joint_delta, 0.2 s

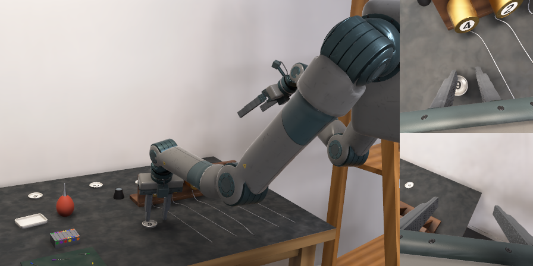R joints 26 5 26 102 12 -81 158, 734 -444 1073, 77 -4 -64, -5 -100 0, 128. L joints 32 -2 -17 61 15 -71 159, 733 77 822, 31 -21 -93, -57 -82 0, 42. Torso joints 917. Camera -353 1260 1572, 59 -76 -28, -78 -62 4

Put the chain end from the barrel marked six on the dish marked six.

R500500500499500500500500 L502500501497502500499499
